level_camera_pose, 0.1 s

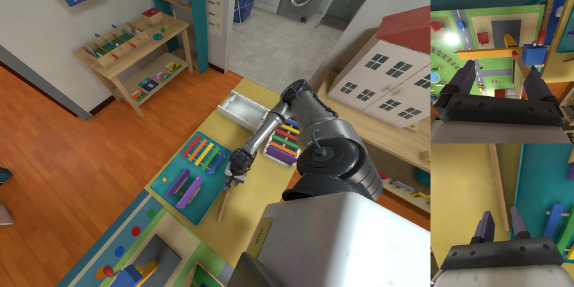R 84 718 138, -12 94 -32, -94 0 35, 35. L -368 466 -279, -4 100 9, 76 -2 65, 94. Base. Head -57 64. Camera 794, 0 90 43, 100 0 0
R521679284488594468406500535035 L408616180496600509576498565094 B500500500 E500500

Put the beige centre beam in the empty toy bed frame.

R521680284488594468406500535035 E501500
